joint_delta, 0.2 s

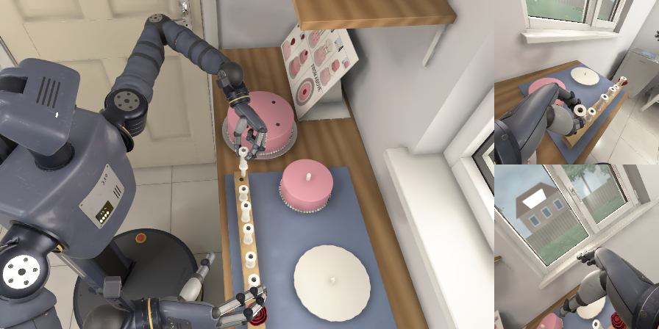R joints 44 39 -10 137 -132 68 -82, 492 -119 337, 37 91 -20, 92 -32 21, 96, tips 15 -12 123, 21 106 124, 4 106 125, -13 107 122, -28 104 102. L joints 72 103 -67 132 122 -39 30, 390 257 171, -5 -72 -69, -100 7 0, 12, tips 15 -31 124, 24 -59 126, 7 -59 125, -10 -40 59, -21 -39 54. Torso joints 618. Base. Camera 571 -316 980, -16 55 -82, 95 31 2

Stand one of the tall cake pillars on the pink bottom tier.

R501500500500500501501500 L512537528467515472521488t501485495i498508497m499507497r500499499l500499499 B500500500
